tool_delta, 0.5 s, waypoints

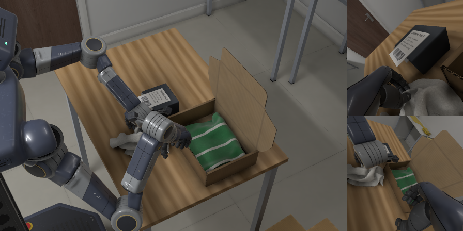R -7 1164 892, -5 100 -8, 49 10 87, 43, tips 15 18 124, 21 76 125, 4 76 125, -12 76 122, -28 79 109. L -121 1361 1147, 1 100 1, 27 1 -96, 1, tips 15 -41 124, 21 -58 125, 4 -56 125, -13 -51 121, -28 -53 109. Base. Camera 1380, 0 75 66, 100 0 0

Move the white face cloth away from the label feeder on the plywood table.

R509504499501500501501t500500500i500500500m500500500r500499500l500500500 L488492480499500504499t503474488i499515495m501507497l500500499 B500500500
